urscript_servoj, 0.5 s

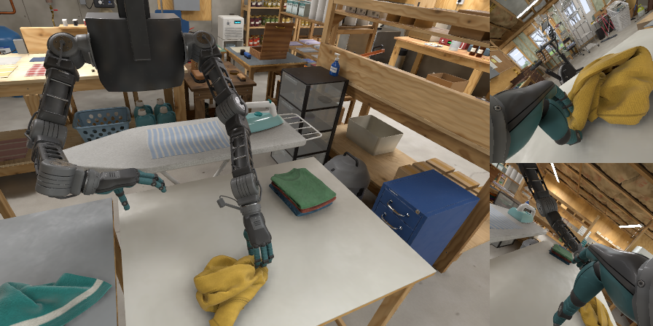R joints 43 19 -25 70 93 -84 -71, 587 -80 189, -2 46 -89, -3 89 46, 96, tips 15 -12 123, 21 106 124, 4 106 125, -13 107 122. L joints 55 11 -52 35 22 -31 33, 787 199 21, 21 0 -98, -98 -1 -21, 36, tips 15 -17 124, 21 -69 126, 4 -68 125, -12 -68 122. Torso joints 390. Base. Camera 1248 -65 740, -75 34 -57, 38 92 5
servoj([0.7478, 0.3332, -0.4439, 1.2222, 1.6256, -1.4723, -1.2379]) # right
rq_move(0) # right
set_thumb([0.015, -0.012, 0.123]) # right
set_index([0.021, 0.106, 0.124]) # right
set_middle([0.004, 0.106, 0.125]) # right
set_ring([-0.013, 0.107, 0.122]) # right
servoj([0.9536, 0.1959, -0.9021, 0.6039, 0.3871, -0.5483, 0.5712]) # left
rq_move(159) # left
set_thumb([0.015, -0.017, 0.124]) # left
set_index([0.021, -0.069, 0.126]) # left
set_middle([0.004, -0.068, 0.125]) # left
set_ring([-0.012, -0.068, 0.122]) # left
set_torso([0.390])
set_base([0.000, 0.000, 0.0000])

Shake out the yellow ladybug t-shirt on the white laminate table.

servoj([0.9516, 0.1961, -0.9026, 0.6041, 0.3822, -0.5449, 0.5752]) # left
rq_move(208) # left
set_thumb([0.015, -0.026, 0.124]) # left
set_index([0.021, -0.056, 0.126]) # left
set_middle([0.004, -0.058, 0.125]) # left
set_ring([-0.012, -0.058, 0.122]) # left
